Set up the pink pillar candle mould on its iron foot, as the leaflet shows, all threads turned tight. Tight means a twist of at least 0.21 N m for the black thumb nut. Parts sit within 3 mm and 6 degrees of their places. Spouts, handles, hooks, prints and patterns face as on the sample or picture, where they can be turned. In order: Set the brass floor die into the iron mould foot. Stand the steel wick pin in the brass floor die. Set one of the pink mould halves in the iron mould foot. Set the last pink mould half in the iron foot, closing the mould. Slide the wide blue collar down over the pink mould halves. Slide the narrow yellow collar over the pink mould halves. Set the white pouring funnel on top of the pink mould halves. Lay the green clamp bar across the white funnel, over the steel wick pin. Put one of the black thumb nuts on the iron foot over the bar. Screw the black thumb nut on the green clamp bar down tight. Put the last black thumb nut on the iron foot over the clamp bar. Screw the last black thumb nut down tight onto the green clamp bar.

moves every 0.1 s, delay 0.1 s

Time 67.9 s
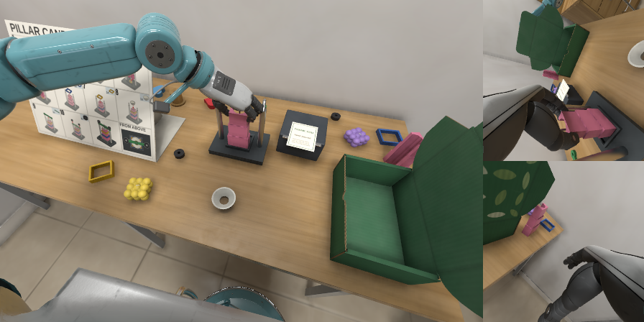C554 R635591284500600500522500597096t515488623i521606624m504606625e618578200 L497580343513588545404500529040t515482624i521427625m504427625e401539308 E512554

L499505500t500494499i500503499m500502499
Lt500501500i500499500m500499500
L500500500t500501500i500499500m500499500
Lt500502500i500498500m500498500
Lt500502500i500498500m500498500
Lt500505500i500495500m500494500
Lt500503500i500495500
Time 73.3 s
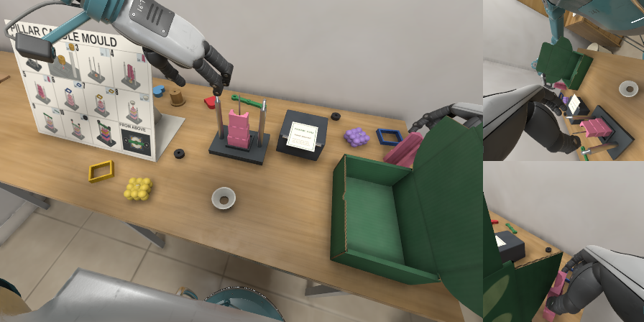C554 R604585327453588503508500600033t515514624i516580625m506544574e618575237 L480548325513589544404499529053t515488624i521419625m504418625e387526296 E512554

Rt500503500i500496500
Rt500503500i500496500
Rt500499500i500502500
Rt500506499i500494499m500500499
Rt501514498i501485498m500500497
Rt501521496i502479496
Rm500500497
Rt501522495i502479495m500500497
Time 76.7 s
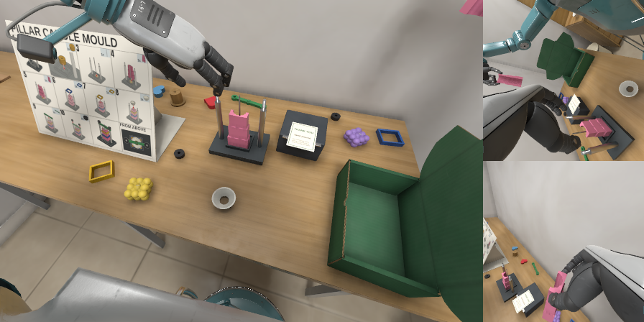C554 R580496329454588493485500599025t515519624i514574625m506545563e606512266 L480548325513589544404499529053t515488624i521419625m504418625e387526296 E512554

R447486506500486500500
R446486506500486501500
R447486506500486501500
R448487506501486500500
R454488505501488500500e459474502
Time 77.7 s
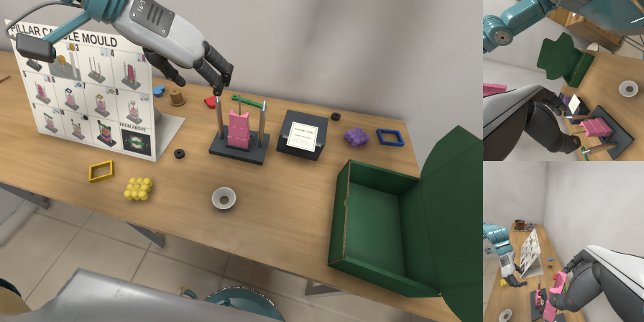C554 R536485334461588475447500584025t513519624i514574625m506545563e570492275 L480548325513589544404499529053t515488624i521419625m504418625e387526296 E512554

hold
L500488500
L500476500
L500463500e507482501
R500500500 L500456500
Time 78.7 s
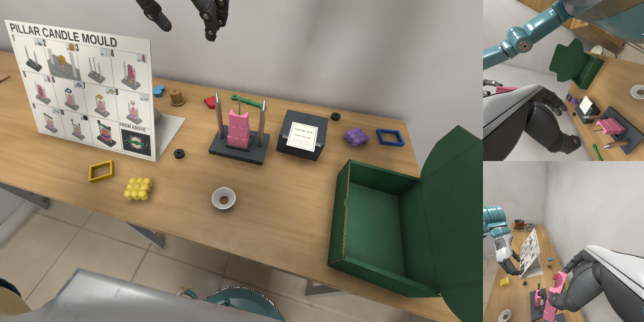C554 R536485334460588475447500585025t514519624i514574625m506545563e570492275 L480525325513589544405499530053t515488624i521419625m504418625e392516298 E512554

hold
B500503500
B500511501
B501523503
B502535505
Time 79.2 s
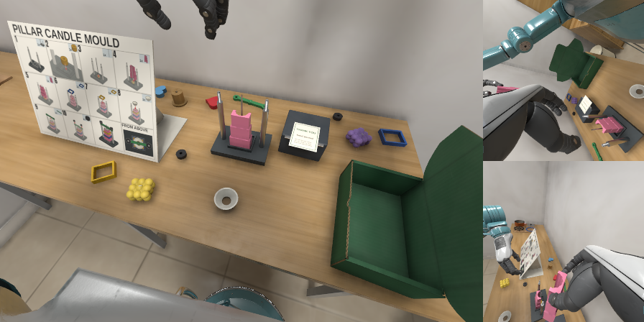C554 R536485334460588475447500585025t514519624i514574625m506545563e570492275 L480525325512589544404499529053t515488624i521419625m504418625e393516298 E512554

B502546506
B502554507
B502559508
B502563508
B502564508
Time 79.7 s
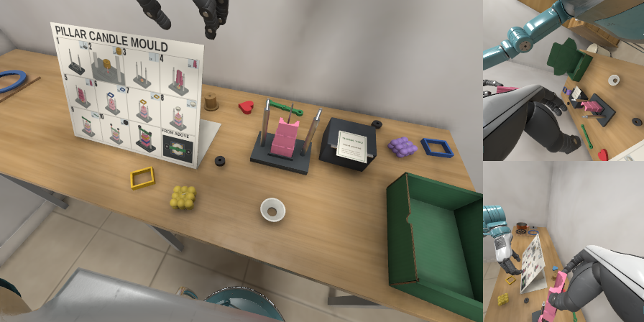C554 R536485334460588475447500585025t514519624i514574625m506545563e574492274 L480525325513589544404499529053t515488624i521419625m504418625e396516298 E512554

B502562508
B502557508
B502551507
B502543505
B501533504
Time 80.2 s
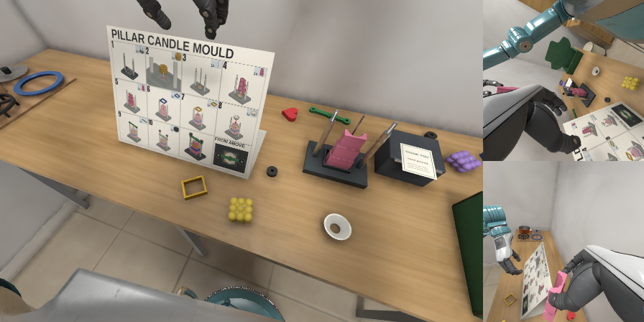C554 R536485334461588475447500585025t514519624i514574625m506545563e573492274 L481525325513589544404499530053t515488624i521419625m504418625e395516298 E512554

B501522503
B500510501
hold
hold
hold
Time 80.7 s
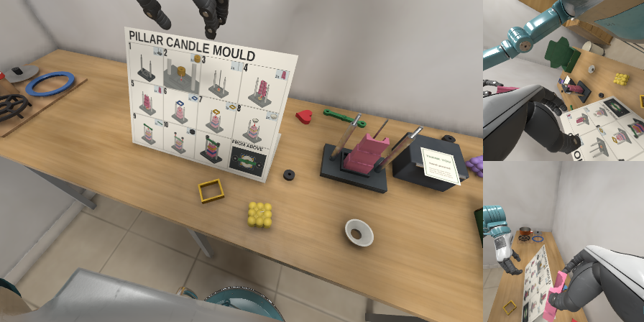C554 R536485334460588475447500585025t514519624i514574625m506545563e570492275 L480525325513589544404499530053t515488624i521419625m504418625e392516298 E512554

hold
hold
hold
hold
E487496
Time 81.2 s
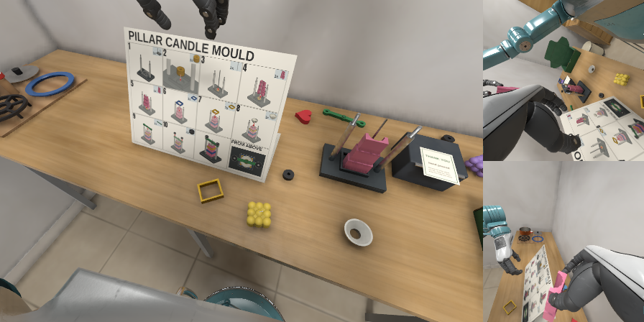C554 R536485334460588475447500585025t514519624i514574625m506545563e570492275 L480525325513589544404499530053t515488624i521419625m504418625e392516298 E512554

E462489
E429479
E397469
E374462
E363459
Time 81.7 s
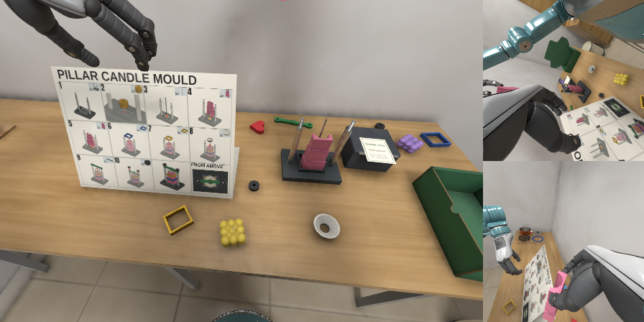C548 R502487339470588464423500564025t514519624i514574625m506545563e553494294 L452527314498589546400499498053t515488624i521419625m504418625e377518260 E494548

E367460
E384465
E414474
E450485
hold
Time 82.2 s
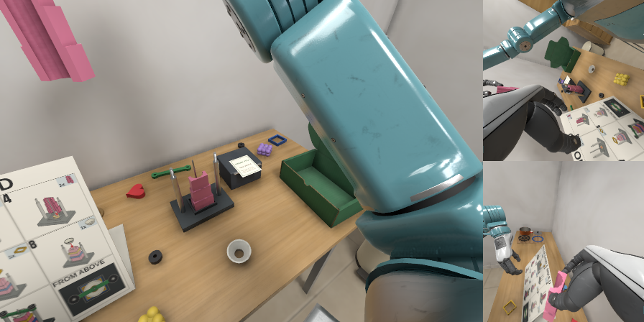C537 R437491319497588453400500506025t514519624i514574625m506545563e504498312 L411531268471589536421499439053t515488624i521419625m504418625e382522180 E458537

hold
hold
hold
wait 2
R500508507501498500500
R501518514502496500500
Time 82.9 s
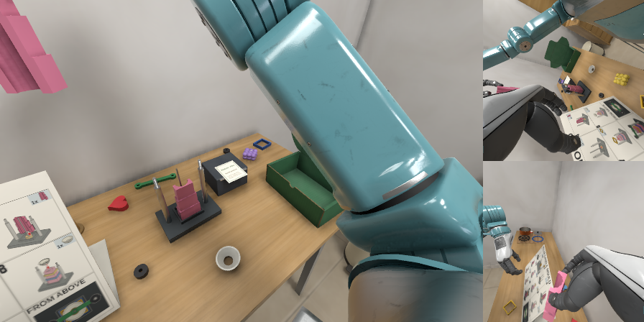C536 R432491315500588453400500501025t514519624i514574625m506545563e500498312 L409531264470589535424499435053t515488624i521419625m504418625e385522175 E455537

R502530523502494500500
R503538527503492500500
R504543528503490500500t501521495i503479495
R505545527503490499500
R507547525503490499500
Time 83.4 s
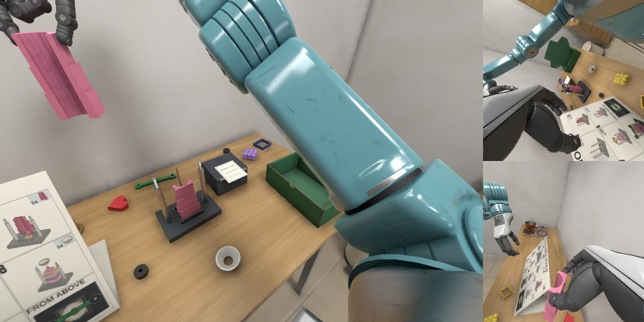C536 R434507327505590457401500489025t514519624i515574625m506545563e501508321 L409531264470589535424499435053t515488624i521419625m504418625e385522175 E455537

R508548524502490499500
R510548521501489499500
R511548519501489499500
R512549517501490499500
R514550515500490499500
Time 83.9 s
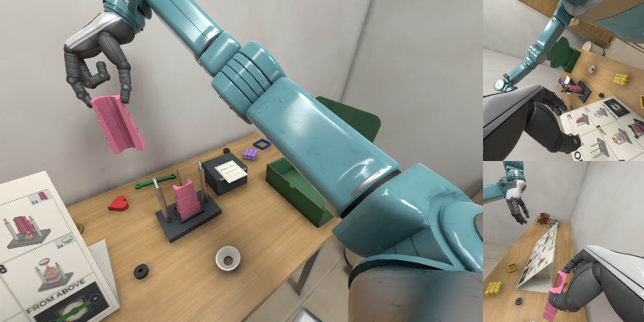C536 R439533339514592462405502470025t514519624i515574625m506545563e502524329 L409531264470589535424499435053t515488624i521419625m504418625e385522175 E455537

R516550513499490499500e512532512
R517550511498489499500e512528510
R519550509498489499500e512528509
R520549507498490499500
R521547504497490500500
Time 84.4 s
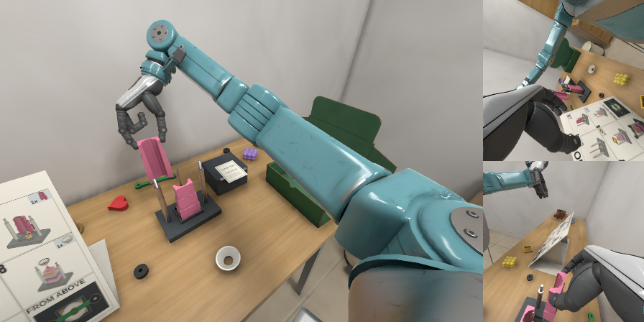C536 R448559345523591464412503452025t514519624i515574625m506545563e508540335 L409531264470589535424499435053t515488624i521419625m504418625e385522175 E455537

R521545502496491500500
R516538500497494499500
R509528499499497499500
R503514498500498500500
R501505499
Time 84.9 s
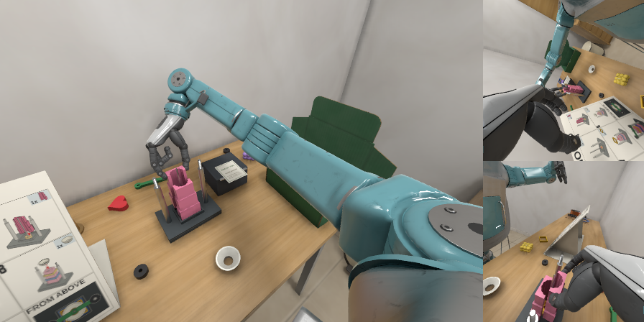C536 R457580346528589463419501441025t514519624i515574625m506545563e514554337 L409531264470589535424499435053t515488624i521419625m504418625e385522175 E455537

hold
R500499500
hold
hold
hold
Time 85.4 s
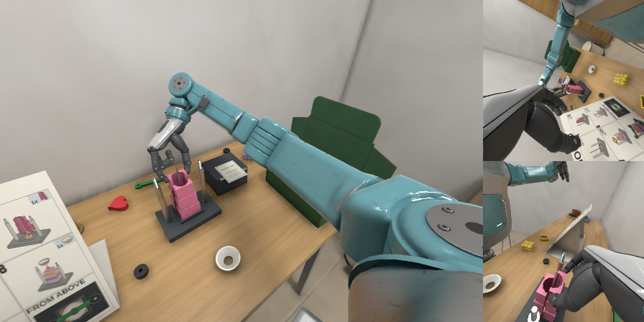C536 R457582346528589463419501441025t514519624i515574625m506545563e514555337 L409531264470589535424499435053t515488624i521419625m504418625e385522175 E455537

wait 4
R500502502
R500505503500500499500
R500505502
R501504499t503521495
hold
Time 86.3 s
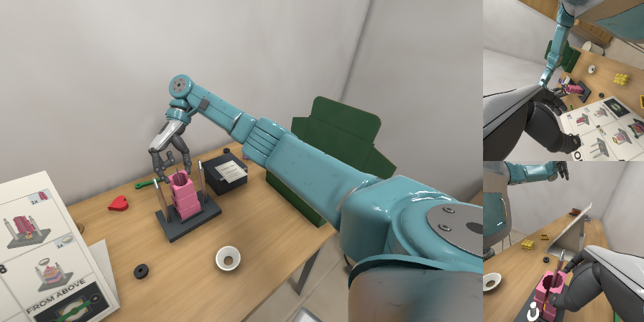C536 R457583347529588463419502441025t514519624i515574625m506545563e514555337 L409531264470589535424499435053t515488624i521419625m504418625e385522175 E455537

R502501498
R502500498
hold
R501502499
R500505499
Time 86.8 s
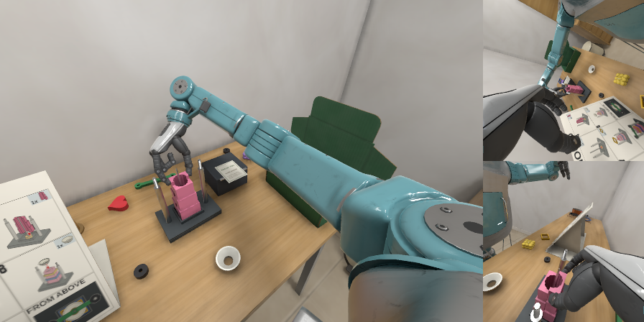C536 R458584346529589463420502441025t515519624i515574625m506545563e515556338 L409531264470589535424499435053t515488624i521419625m504418625e385522175 E455537

R500504500
hold
hold
R499501500
R499499500
R500499500500498500500
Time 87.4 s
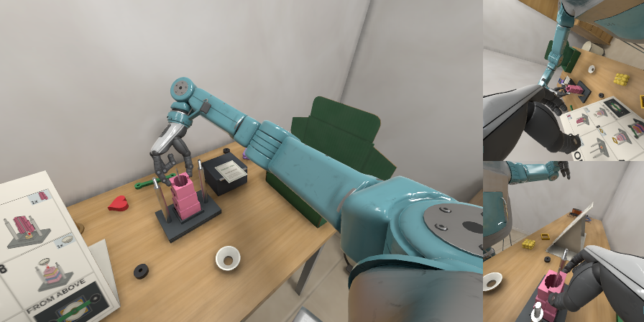C536 R458584346529589463420501441025t516519624i515574625m506545563e515557338 L409531264470589535424499435053t515488624i521419625m504418625e385522175 E455537

R501499500500497500500
R501500500500497500500
R501501500500499500500
R500501499500502500500
R499501499500504500500
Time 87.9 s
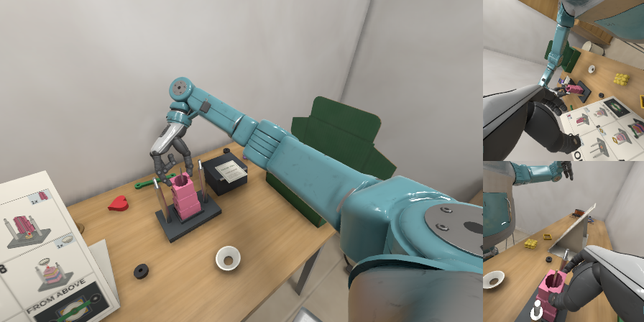C536 R458584346529589464421501438025t515519624i515574625m506545563e514556337 L409531264470589535424499435053t515488624i521419625m504418625e385522175 E455537

R499500500500505500500
R499499500500504500500
R500500500500503500500
R500501499
R500502500500499500500
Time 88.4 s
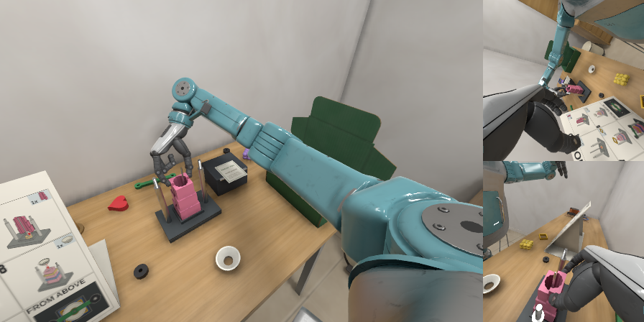C536 R458584346527589462417501444025t514519624i515574625m506545563e517558338 L409531264470589535424499435053t515488624i521419625m504418625e385522175 E455537

R500502501500497500500
R500502501500497500500
hold
R500499500
hold
hold
